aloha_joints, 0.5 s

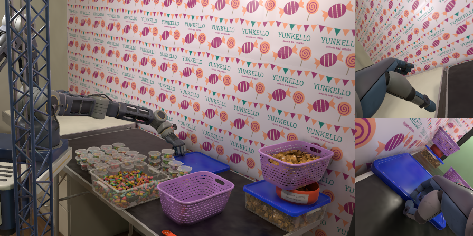R joints 13 102 -80 48 -139 -60 -84, 640 -636 3, -3 -26 -97, -70 -69 21, 2, tips 14 26 91, 16 44 91, 6 37 58, -8 34 52. L joints -23 40 -11 129 -17 -65 32, 719 -59 196, 44 -49 -75, -82 11 -56, 81, tips 13 11 103, 18 -89 104, 3 -89 105, -11 -90 102. Torso joints 487. Camera -1113 -718 688, 96 6 -27, 8 -99 7
[-0.393, 0.702, -0.198, 2.244, -0.302, -1.140, 0.561, 1.00, 0.013, 0.011, 0.103, 0.018, -0.089, 0.104, 0.003, -0.089, 0.105, -0.011, -0.090, 0.102, 0.226, 1.777, -1.400, 0.841, -2.433, -1.047, -1.458, 0.03, 0.014, 0.026, 0.091, 0.016, 0.044, 0.091, 0.006, 0.037, 0.058, -0.008, 0.034, 0.052, 0.487]

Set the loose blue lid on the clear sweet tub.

[-0.393, 0.702, -0.198, 2.244, -0.302, -1.140, 0.561, 1.00, 0.013, 0.010, 0.104, 0.018, -0.089, 0.104, 0.003, -0.089, 0.105, -0.011, -0.090, 0.102, 0.213, 1.737, -1.371, 0.903, -2.412, -1.021, -1.514, 0.00, 0.016, 0.035, 0.087, 0.017, 0.038, 0.087, 0.006, 0.037, 0.054, -0.008, 0.034, 0.048, 0.487]
